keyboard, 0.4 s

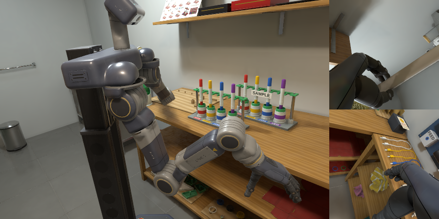R 258 471 488, 0 100 0, 100 0 -7, 96, tips 15 -12 123, 21 106 124, 4 106 125, -13 107 122, -28 104 102. L -213 235 1727, -72 -16 67, -68 5 -73, 21, tips 16 -28 124, 23 -64 126, 7 -64 126, -10 -43 56, -22 -42 51. Base. Camera 602, -3 36 93, 100 9 0

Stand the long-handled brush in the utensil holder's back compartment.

L> f7 w1 x15
